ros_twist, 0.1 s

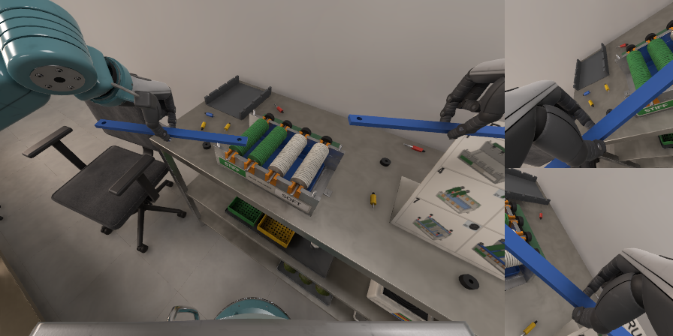R 404 -341 1143, 0 0 -100, 99 -14 0, 7, tips 15 32 124, 15 63 125, 6 45 62. L 464 179 1083, 0 0 -100, -99 15 0, 8, tips 15 -31 124, 15 -62 126, 7 -45 63. Base. Head 0 52. Camera 143 0 1358, 62 0 -78, 0 -100 0

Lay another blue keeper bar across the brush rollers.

right_twist: {linear: {x: 0.089, y: 0.090, z: -0.042}, angular: {x: 0.00, y: 0.00, z: -0.17}}
right_gripper: {position: 0.000}
right_thumb: {thumb_x: 0.000, thumb_y: 0.000, thumb_z: 0.000}
right_index: {index_x: 0.000, index_y: 0.000, index_z: 0.000}
right_middle: {middle_x: 0.000, middle_y: 0.000, middle_z: 0.000}
left_twist: {linear: {x: 0.000, y: 0.000, z: 0.000}, angular: {x: 0.00, y: 0.00, z: 0.00}}
left_gripper: {position: 0.000}
left_thumb: {thumb_x: 0.000, thumb_y: 0.000, thumb_z: 0.000}
left_index: {index_x: 0.000, index_y: 0.000, index_z: 0.000}
left_middle: {middle_x: 0.000, middle_y: 0.000, middle_z: 0.000}
cmd_vel: {linear: {x: 0.000, y: 0.000}, angular: {z: 0.00}}
head: {pan: 0.00, tilt: 0.00}
